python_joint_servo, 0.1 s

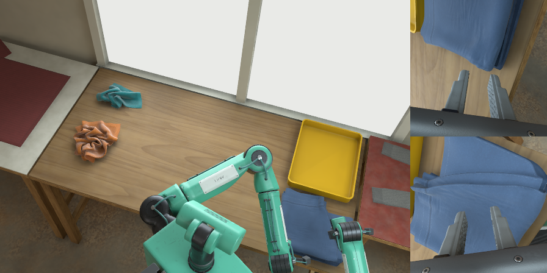R joints 59 42 -53 110 -115 88 -96, 616 -176 150, 32 24 -92, -42 -83 -36, 30. L joints 103 -10 -111 113 74 -102 64, 425 -66 130, 57 36 -74, -63 -38 -67, 25. Torso joints 608. Base. Camera -290 -355 1780, 41 43 -81, 75 -66 3
right.servo_j([1.028, 0.736, -0.928, 1.915, -2.015, 1.541, -1.668])
right.gripper.move(0.030)
left.servo_j([1.794, -0.183, -1.934, 1.967, 1.300, -1.785, 1.115])
left.gripper.move(0.025)
torso.move(0.608)
base.move(0.000, 0.000, 0.000)

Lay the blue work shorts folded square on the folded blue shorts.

right.servo_j([1.109, 0.647, -0.987, 1.804, -1.995, 1.615, -1.791])
